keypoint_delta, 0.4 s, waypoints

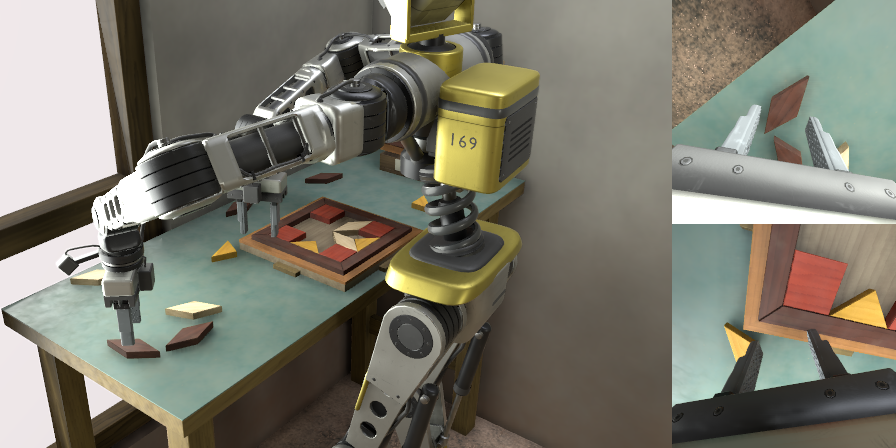R -150 720 1418, 1 100 0, 98 -1 -21, 54. L -333 731 1077, 0 100 0, -7 0 100, 54. Base. Camera 782, 0 45 89, 100 -1 0

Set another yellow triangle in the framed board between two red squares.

R436514497500499510495501493 L500500500 B500500500
